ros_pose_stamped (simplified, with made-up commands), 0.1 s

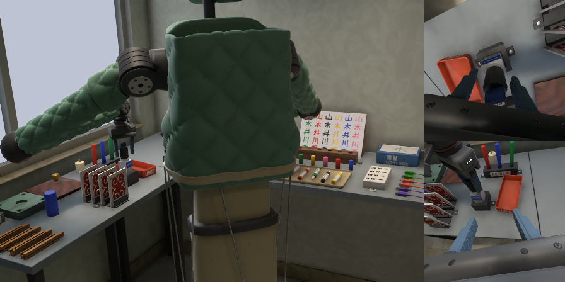R 569 103 232, 37 66 -65, 87 -49 0, 66. L 596 293 147, 0 0 -100, -24 97 0, 60. Base. Camera -1462 374 771, 93 -22 -28, -24 -97 -5
right_pose: {position: {x: 0.5687, y: 0.1026, z: 0.2315}, orientation: {x: -0.785, y: -0.458, z: -0.360, w: 0.211}}
right_gripper: {position: 0.0658}
left_pose: {position: {x: 0.5963, y: 0.2934, z: 0.1469}, orientation: {x: 0.120, y: -0.993, z: -0.001, w: 0.001}}
left_gripper: {position: 0.0598}
base: {forward: 0.0000, left: 0.0000, turn_left: 0.000}

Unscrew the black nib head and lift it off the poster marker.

right_pose: {position: {x: 0.5688, y: 0.1028, z: 0.2314}, orientation: {x: -0.785, y: -0.458, z: -0.360, w: 0.211}}
left_pose: {position: {x: 0.5960, y: 0.2942, z: 0.1473}, orientation: {x: 0.120, y: -0.993, z: 0.000, w: 0.001}}
left_gripper: {position: 0.0198}
